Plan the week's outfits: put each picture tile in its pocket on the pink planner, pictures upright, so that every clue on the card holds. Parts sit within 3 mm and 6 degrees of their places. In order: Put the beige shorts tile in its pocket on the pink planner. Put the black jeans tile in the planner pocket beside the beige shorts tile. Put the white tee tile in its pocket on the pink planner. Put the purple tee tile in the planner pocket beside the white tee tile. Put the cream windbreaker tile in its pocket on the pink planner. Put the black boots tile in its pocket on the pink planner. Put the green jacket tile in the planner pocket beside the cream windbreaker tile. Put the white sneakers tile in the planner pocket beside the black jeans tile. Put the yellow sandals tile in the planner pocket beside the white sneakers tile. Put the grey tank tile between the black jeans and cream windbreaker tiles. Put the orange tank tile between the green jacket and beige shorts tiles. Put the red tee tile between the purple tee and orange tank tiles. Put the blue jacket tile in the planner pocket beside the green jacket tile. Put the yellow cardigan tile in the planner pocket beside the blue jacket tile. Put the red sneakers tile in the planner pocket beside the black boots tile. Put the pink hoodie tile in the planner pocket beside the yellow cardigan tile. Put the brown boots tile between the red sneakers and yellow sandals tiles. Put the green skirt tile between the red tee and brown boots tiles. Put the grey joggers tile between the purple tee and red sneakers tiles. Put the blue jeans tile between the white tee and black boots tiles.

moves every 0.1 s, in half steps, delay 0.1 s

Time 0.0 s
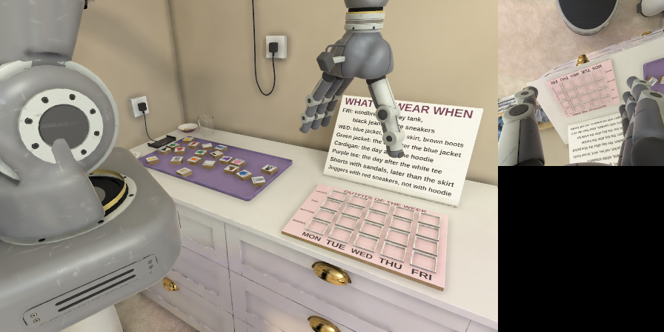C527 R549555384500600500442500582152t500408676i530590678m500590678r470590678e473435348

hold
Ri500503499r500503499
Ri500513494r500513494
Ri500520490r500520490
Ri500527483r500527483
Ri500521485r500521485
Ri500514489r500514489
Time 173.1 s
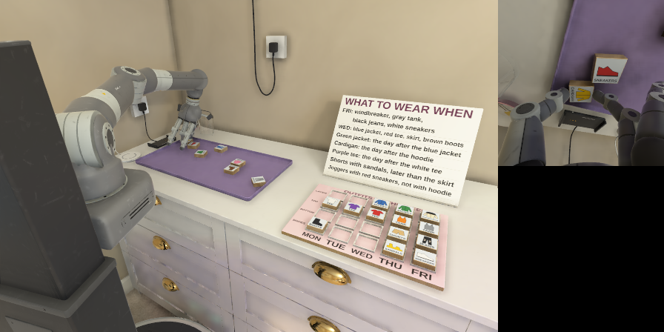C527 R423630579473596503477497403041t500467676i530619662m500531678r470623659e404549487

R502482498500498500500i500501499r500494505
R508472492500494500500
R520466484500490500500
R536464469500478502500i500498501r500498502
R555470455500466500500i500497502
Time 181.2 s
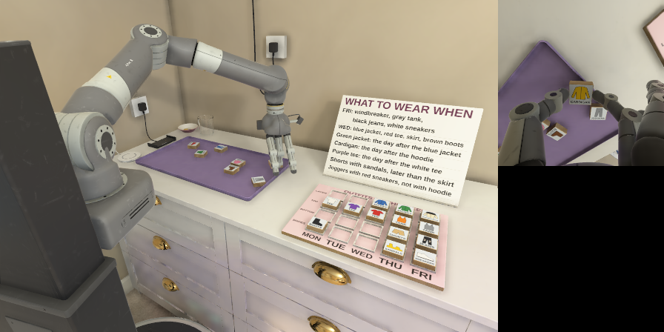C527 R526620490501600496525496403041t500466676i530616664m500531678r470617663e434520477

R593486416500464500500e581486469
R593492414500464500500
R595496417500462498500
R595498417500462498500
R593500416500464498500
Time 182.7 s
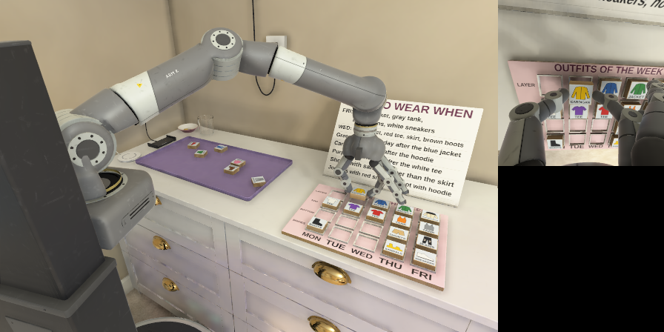C527 R581623442504600497585495447041t500466676i530616664m500531678r470617663e484525448

hold
hold
R500508500
R500516502498498498500
R500518502
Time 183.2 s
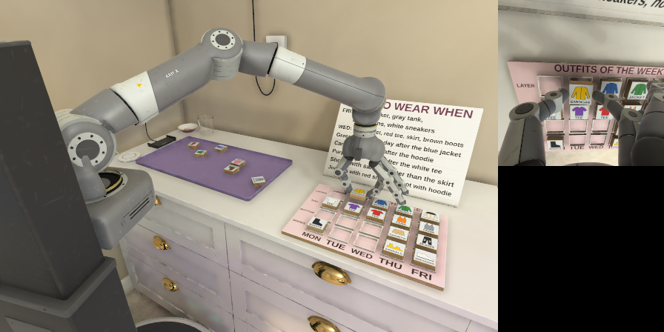C527 R581625442505600497585494448041t500466676i530616664m500531678r470617663e484526448

R498514502
R498512498
R500510500
R500506500
hold
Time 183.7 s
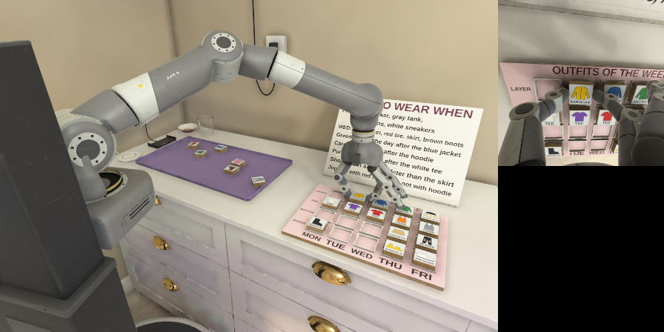C527 R581628442506600496585493448041t500466676i530616664m500531678r470617663e484527449

hold
hold
R500502500t500501500m500498500
Rt500499500m500499500
Rt500498500m500501500
R498498500t500497500m500503500
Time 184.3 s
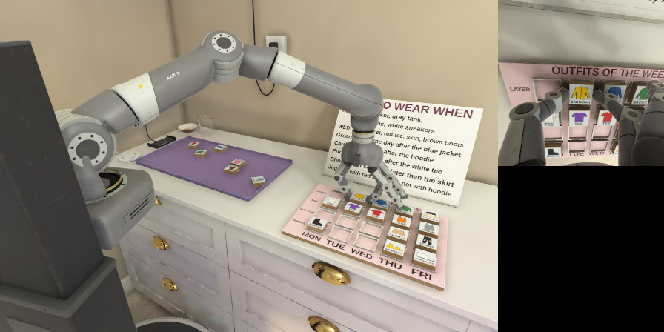C527 R581628442506600497585493448042t500466676i530616664m500532678r470617663e484527449

R498494500t500495500m500504500
R498488502
R492478508t500496500
R482470516i500504497m500502500r500504497
R462470530500498500500i500506495r500506496
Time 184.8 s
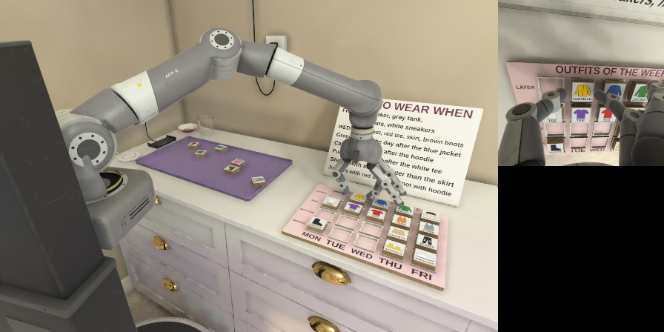C527 R579624444506600497585493448050t500462675i530617663m500535678r470617663e481523450

R444476547500496500500i500506495r500506495
R423480567500494502500i500505496r500504496
R406484579500494502500e419464549
R399488584500494502500r500502498
R399494584
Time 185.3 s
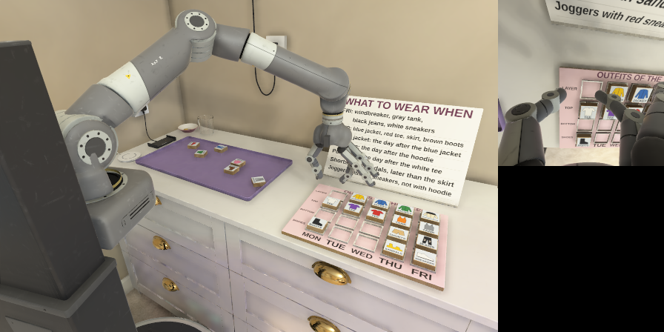C527 R555618464506600498588494452051t500461675i530624657m500536678r470624657e462513461

R401498584500496502500
R401498584500494502500
R399500584500492502500
R399500584500494502500e419490525
R399500584500494502500e419496523
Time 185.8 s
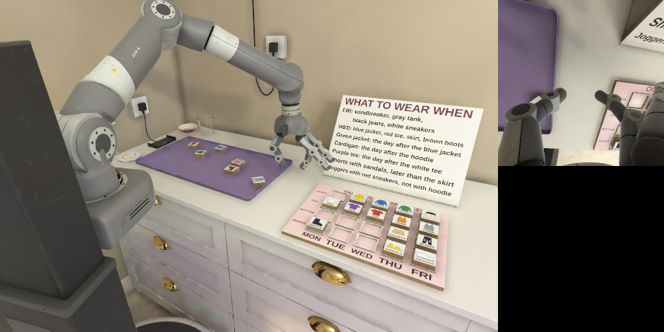C527 R530618485506600498590494456051t500461675i530624657m500536678r470624657e439507469

R401500586500494502500
R401500584500494502500
R402500582500494502500
R401500584500494502500
R401500586502494502500
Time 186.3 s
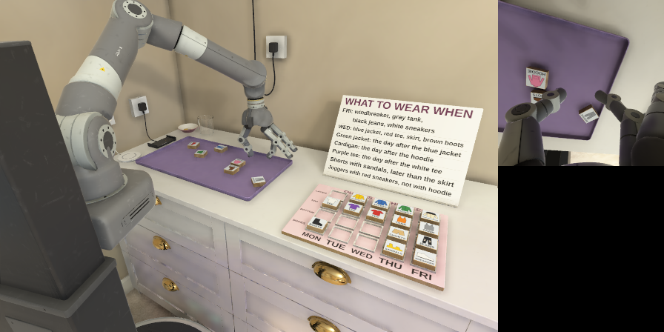C527 R499618511505600498592494462051t500461675i530624657m500536678r470624657e418506472

R399500584502494502500e436512510
R399500584500494502500
R401500584500494500500
R401502584502494500500
R402500582502494502500
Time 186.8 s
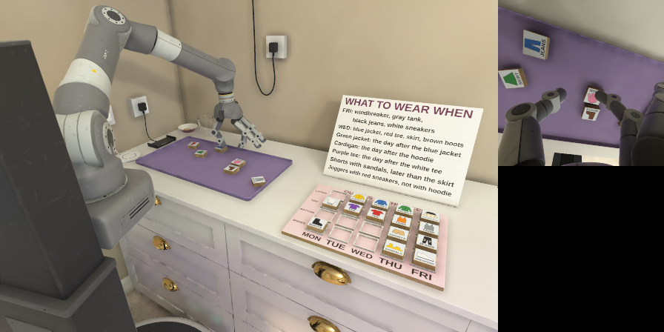C527 R471618534505600499594495467051t500461675i530624657m500536678r470624657e402510474

R402500582500494502500
R401502584500494502500
R399506584502494500500e466538513
R403510583502494500500e470544514
R409514578502494502500e480548516
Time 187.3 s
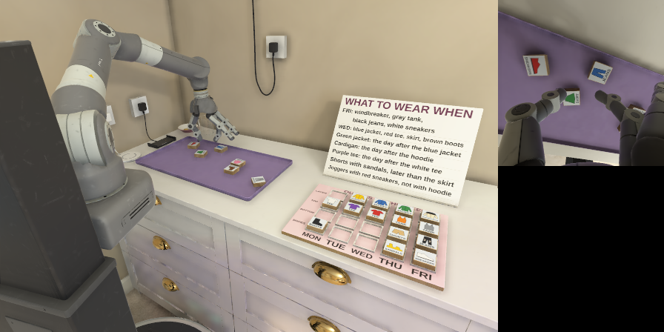C527 R447619555504600498596495472051t500461675i530624657m500536678r470624657e392520477

R424516563502494502500
R442518548
R464514531
R482510516502498500500
R494504507
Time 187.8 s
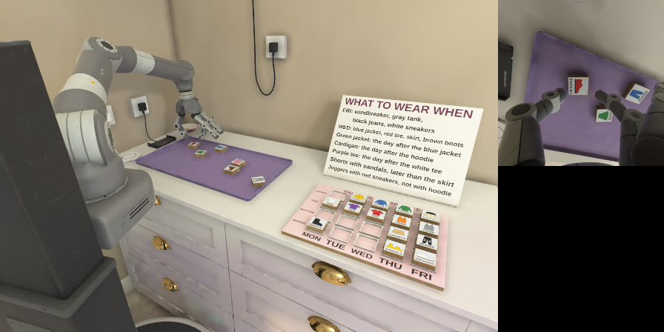C527 R433623567504600499597496475051t500461675i530624657m500536678r470624657e390529481

hold
hold
hold
R500512500
R500524500500498502500
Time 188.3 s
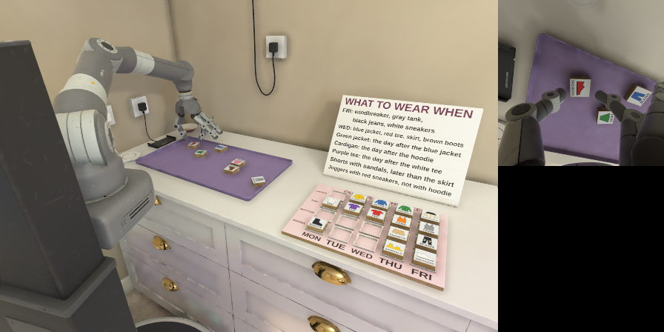C527 R432624567504600499597496475051t500461675i530624657m500536678r470624657e391529481

R500528500
R502524500
R500518500
R500512500
hold
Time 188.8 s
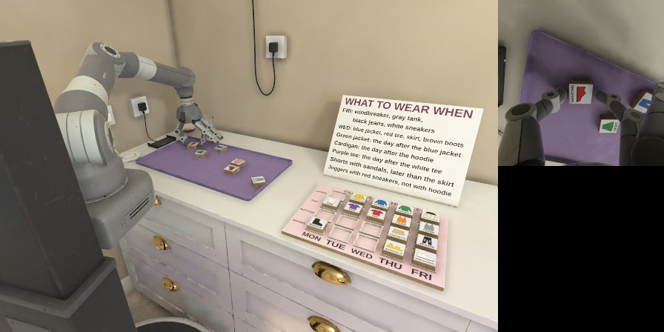C527 R432630567503600499597497476051t500461675i530624657m500536678r470624657e391532482

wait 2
Rt500504501m500494500
hold
Rt500505500
Rt500505500m500494500
Rt500506500m500494500
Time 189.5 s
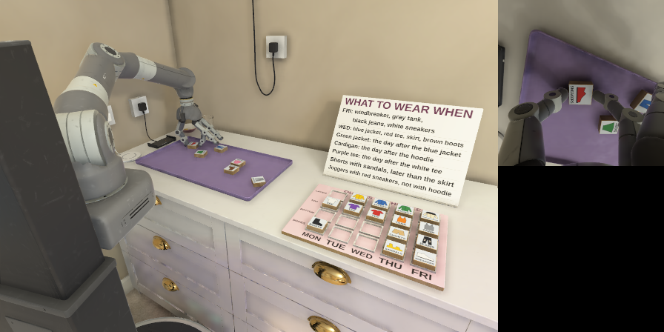C527 R432630567503600499597497476040t500466676i530624657m500530679r470624657e391532482

Rt500502499m500497499r500500501
R500496500i500496503r500497503
R500488500i500495504m500497498r500495505
R503478495500498500500i500494505r500494505
R509468486500496500500i500496504m500497499
R521464470500494500500
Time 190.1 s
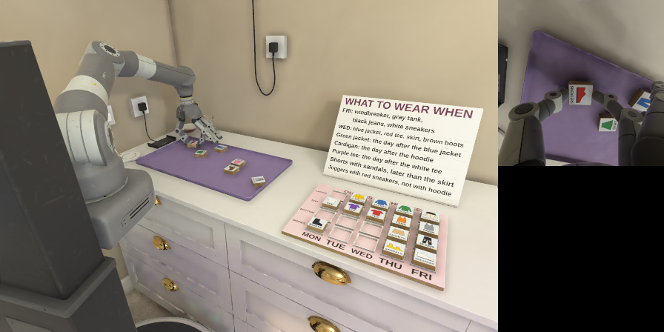C527 R433626566503600499597497477041t500466676i530619662m500530678r470618662e391529481

R535466453500490500500r500497502
R554472432500486500500i500501499
R569478411500482500500e503434470
R576482398498478500500
R579488397498476500500
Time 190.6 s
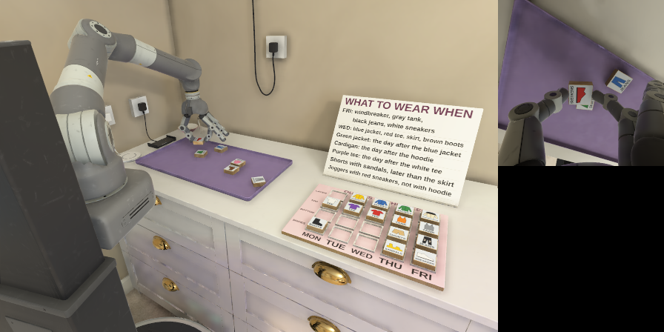C527 R447620548503600501599497490041t500466676i530616664m500530678r470616664e392511473

R578494399498478500500
R579498397498478500500
R579498397498478498500
R581498397498478498500
R578498399498478500500e549464474
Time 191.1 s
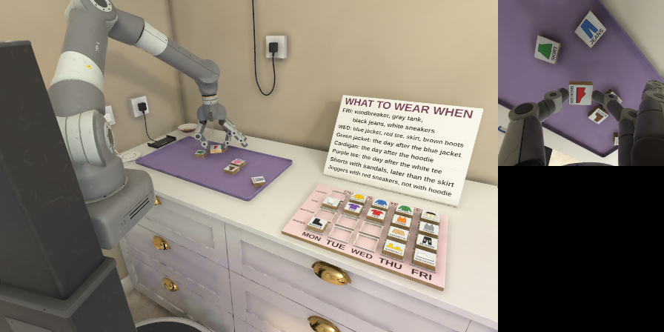C527 R468618520504600501599496512041t500466676i530616665m500530678r470616664e403496464

R578500399498478500500
R578500399498480500500
R579498397498480500500
R579498397498478500500
R579500397500478500500
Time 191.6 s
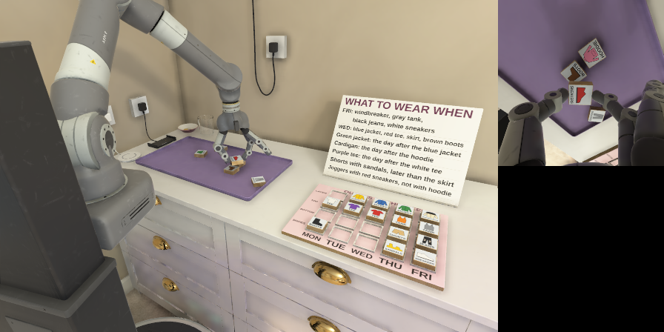C527 R492618489503600501593496535041t500466676i530616665m500530678r470616664e420487456

R579500397500478500500
R578498399498478500500e564488471
R578498399498478500500e564494471
R578500399500478500500e567496468
R579500395500478500500
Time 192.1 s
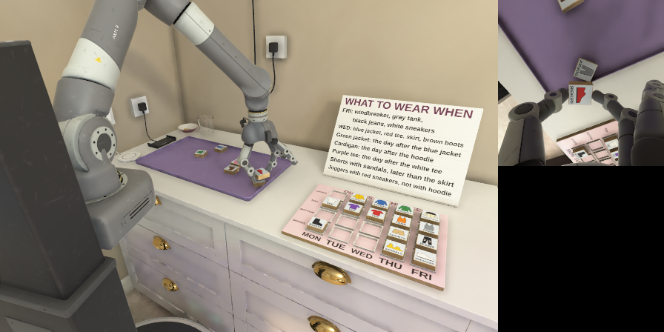C527 R514618461502600502584497555041t500466676i530616665m500530678r470616664e440484446

R579500397498480498500
R578500399498480498500
R578500399500478500500
R579500397500478500500
R579502397500478498500
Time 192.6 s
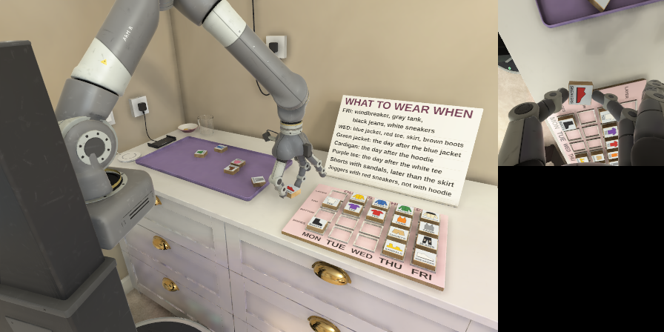C527 R534618435502600502572497570041t500466676i530616665m500530678r470616664e459485435

R576506398500478498500
R574510400500480500500e569530458
R567512413500482500500
R552516432500486498500
R536516451498490498500
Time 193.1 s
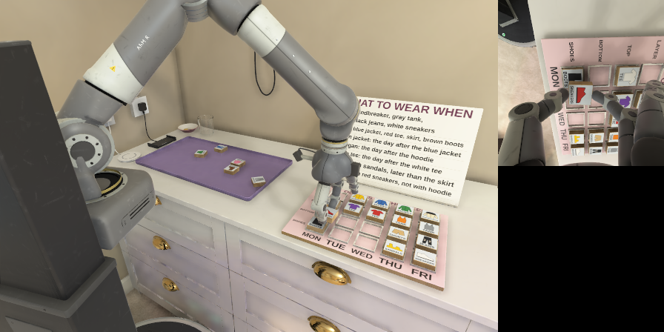C527 R555622407501600503556497583041t500466676i530616665m500530678r470616664e477493423

R521512472498494498500
R511506488
hold
R500500500500500500500
hold
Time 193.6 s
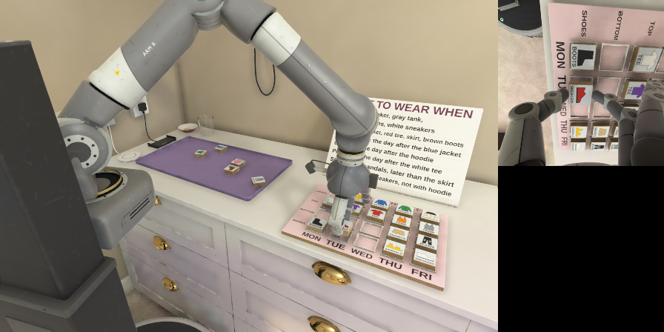C527 R558623403502600503553497585041t500466676i530616665m500530678r470616664e480495421

hold
R500506502
R500514502498500500500
R500518502
R500516502
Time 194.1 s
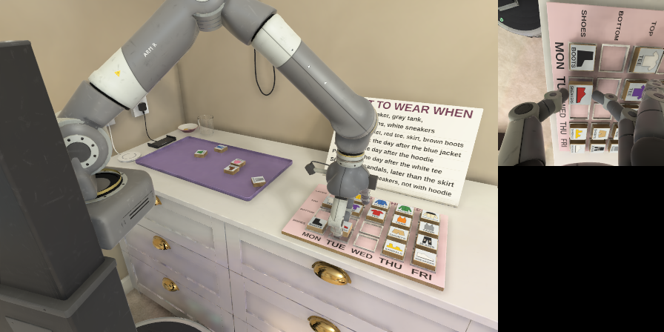C527 R558626404502600502553497585041t500466676i530616665m500530678r470616664e481496422

R500512502
R500510500
R500506500
hold
hold
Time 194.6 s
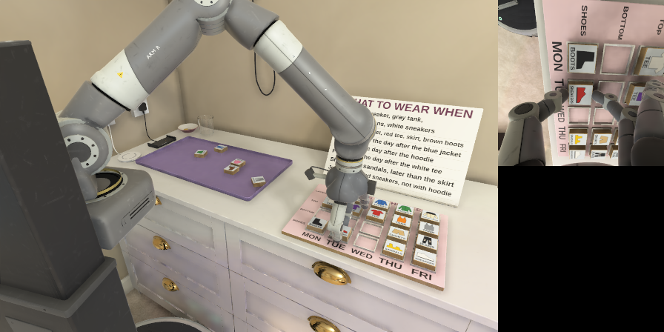C527 R558628404502600502553497585041t500466676i530616665m500530678r470616664e482497422

R500502500i500503498m500498500
Rt500501500i500501499m500499500
Rt500499500i500499500m500501500
R500496502t500497500i500499501m500502500
R500492502t500496500m500503500
R498488502m500503500
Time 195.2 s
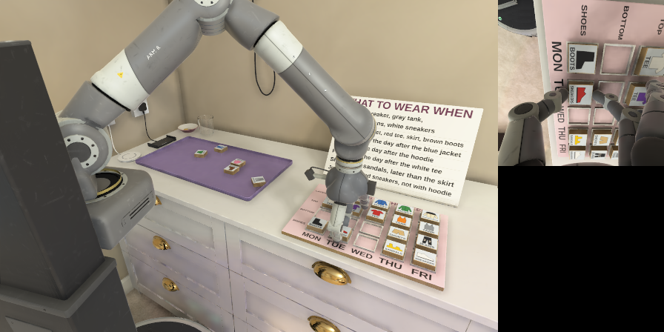C527 R558628404502600502553497585045t500463676i530617664m500532678r470616664e481497422

R494480509500496500500t500499500i500502499m500503500r500502498
R487472520500492500500t500499500i500505496m500503500r500506496
R473470539500484500500i500506495r500507495
R460474559500476500500r500506495
R449478583500468500500i500504496
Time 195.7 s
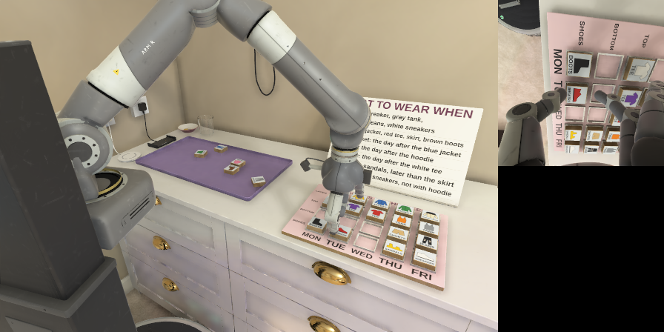C527 R553622410502600503545497589050t500462676i530621660m500536678r470622659e474491423

R436482600500462500500r500502498e444470530
R431488607500460502500i500503497r500503497
R430492609500458502500i500503497r500505496
R433496606500458500500
R431500607500458502500r500503497
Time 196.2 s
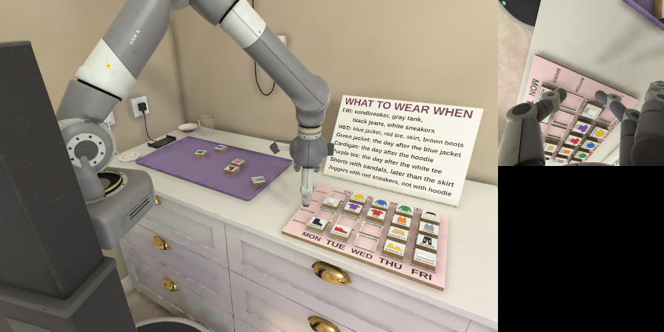C527 R536618438501600503509497600051t500462676i530620661m500536678r470623659e460483430

R430500609500460502500i500503497
R433500608500460500500
R433500606502458500500i500503497
R431500607502458502500i500503497
R433500608500460502500i500506495
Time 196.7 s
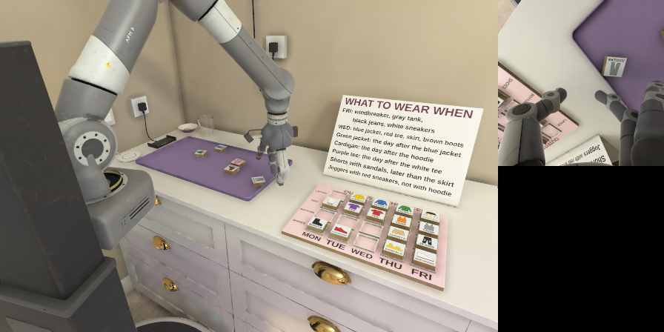C527 R517618468500600503469497595051t500462676i530618663m500536678r470625657e450482437

R431500607500460500500e472508535
R431502607502458500500i500505496e473510537
R433504608502458500500i500503497
R434510604500460502500
R437514599500462502500
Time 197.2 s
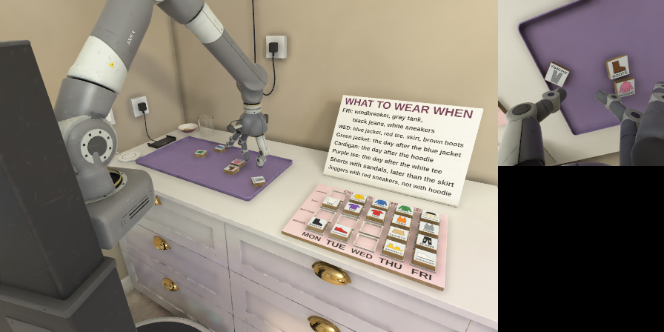C527 R496619500498600502432497573051t500462676i530624658m500536678r470625657e444486447

R447516582502468500500
R459516563502476500500
R475514539502486500500
R487512520502492500500
R496504509
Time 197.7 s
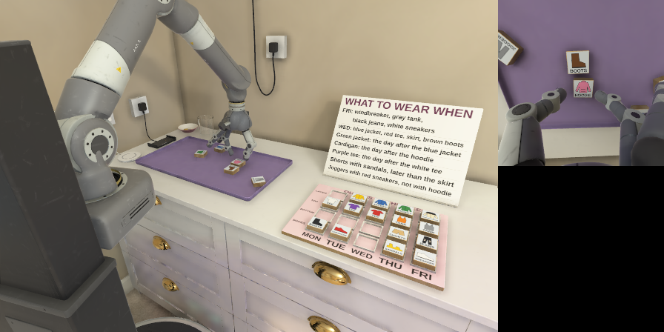C527 R486623516497600501419497558051t500462676i530625657m500536678r470625657e442491454

hold
hold
hold
R500512498
R500524500
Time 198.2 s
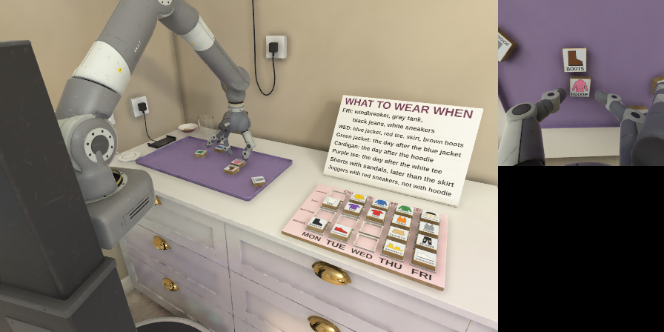C527 R486625516497600502419496558051t500462676i530625657m500536678r470625657e442491455

R500528500
R500524500
R500518500
R500512500
hold
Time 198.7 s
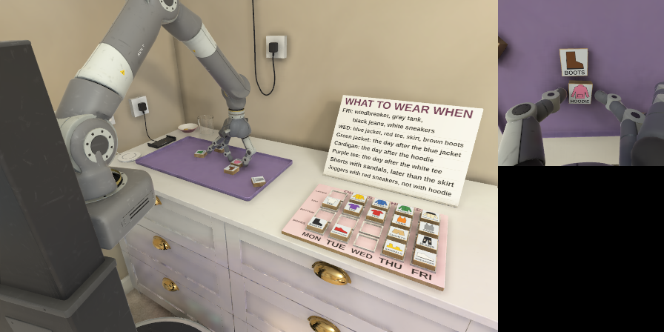C527 R486630516497600502419496558051t500462676i530625657m500536678r470625657e444494457

hold
hold
Rt500505500m500495500
R500500500
Rm500495500
Rt500505500m500495500
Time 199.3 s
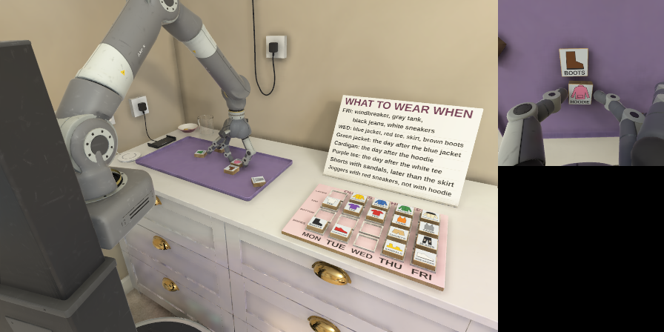C527 R486630516497600502419496558042t500466676i530625657m500531678r470625657e444494457

Rt500501500m500495500
Rt500501500i500498501m500497499r500498502
R500496500i500495504r500495504
R500488500i500495505r500494505
R503476497500502500500r500494505
R510468492500508500500i500495504
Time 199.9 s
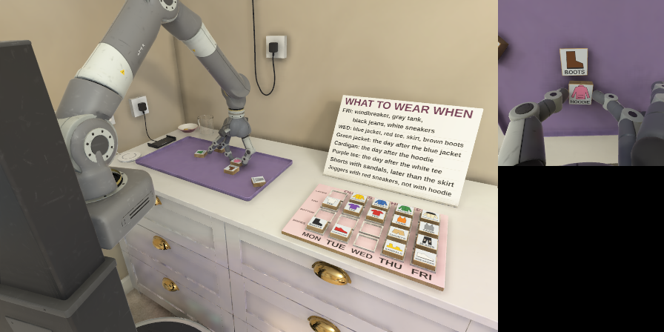C527 R486627516497600502419496559041t500466676i530620661m500531678r470618662e443493456

R520466484500522500500i500499501r500497502
R532468474500536500500
R548474462500550500500e495488487
R560478450500566502500e500492490
R568484446500574502500
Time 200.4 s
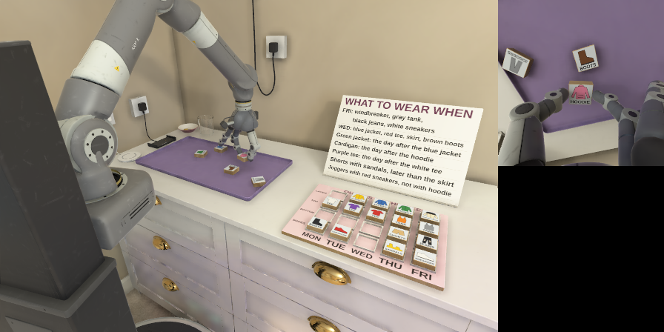C527 R497620507498600503449496586041t500466676i530619662m500531678r470616664e443489451

R572490442500576500500
R570496442500576500500
R570498442500574500500
R570498442500576500500
R570500444500576498500
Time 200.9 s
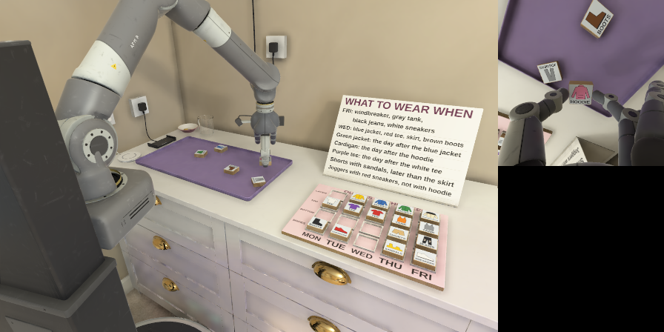C527 R518618490501600505527495596041t500466676i530619662m500531678r470616664e447490450

R570500444500574498500e514518511
R570500442500576498500e517522514
R570500444500576498500e522524513
R572500442500576498500e526530514
R570500442500576500500e528534514
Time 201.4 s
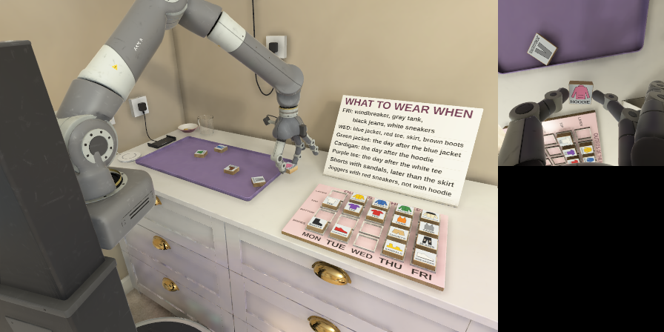C527 R536618476504600503581495559041t500466676i530619662m500531678r470616664e452496454

R570500444500574498500
R572500444500574498500
R570502444500576498500
R570506444500576498500
R568510446500572498500
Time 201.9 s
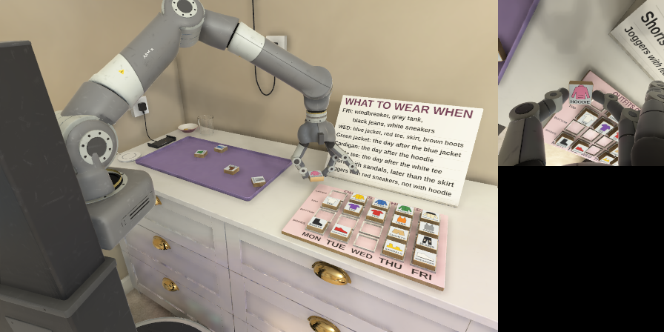C527 R556619460506600500599494490041t500466676i530619662m500531678r470616664e463508457

R560514450498564498500
R550518462500552498500
R532516474500536498500
R520512484500520498500
R510508494500510498500
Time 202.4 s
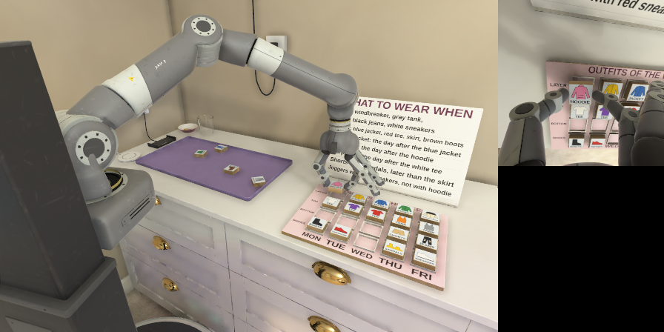C527 R568623451505600497586494449041t500466676i530619662m500531678r470616664e472518457

R503502497
hold
hold
hold
R500508500e499508506
